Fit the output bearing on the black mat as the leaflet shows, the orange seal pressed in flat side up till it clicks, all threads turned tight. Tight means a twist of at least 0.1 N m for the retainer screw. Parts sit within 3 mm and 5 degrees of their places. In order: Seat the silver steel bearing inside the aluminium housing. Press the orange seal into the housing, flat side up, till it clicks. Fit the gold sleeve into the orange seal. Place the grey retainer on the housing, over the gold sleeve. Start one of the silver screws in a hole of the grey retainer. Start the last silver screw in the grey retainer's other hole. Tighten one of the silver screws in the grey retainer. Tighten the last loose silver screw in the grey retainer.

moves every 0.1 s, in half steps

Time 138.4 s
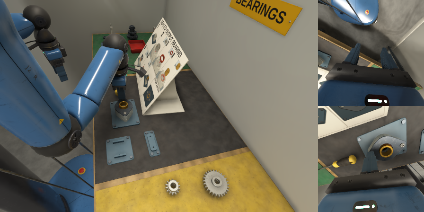C545 R470621377501600502500502400000e451578301 L402612396500600500435500576060e343564345

R500540494497618503500
R500540494497618503500
R500540494497618503500
R500540494497618503500
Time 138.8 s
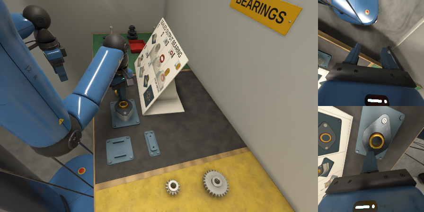C545 R470621377501600502422502437000e451578301 L402612396500600500435500576060e343564345

R500540494497616503500
R499540493497616503500
R499540493497618503500
R499540493497618503500
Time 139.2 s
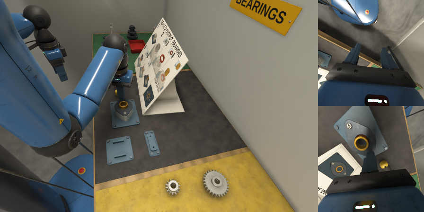C545 R470621377502600502402501521000e451578301 L402612396500600500435500576060e343564345

R499540493498616504500
R499540493498616504500
R499540493495618504500
R500540494495618504500
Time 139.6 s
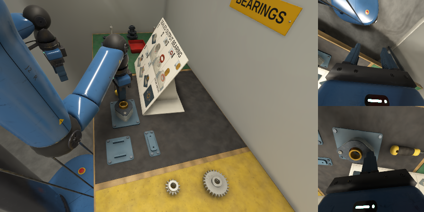C545 R470621377501600501454499589000e451578301 L402612396500600500435500576060e343564345

R500540494497618503500
R500540494497618503500
R499540496497618503500
R499540496497618503500
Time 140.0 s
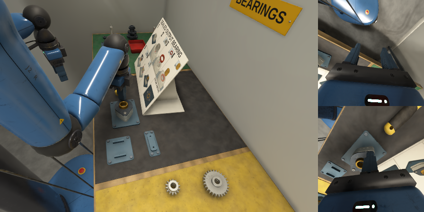C545 R470621377501600501539499592000e451578301 L402612396500600500435500576060e343564345

R497540497498618501500
R496540498498618501500
R497540500498618501500
R497538500498612501500
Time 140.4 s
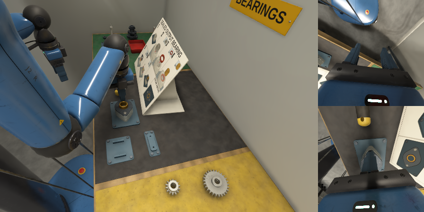C545 R470621376501600501596499528000e451578301 L403612396500600500435500576060e343564345

R497528503498570501500
R497516505500526503500
R498506507
R497496508
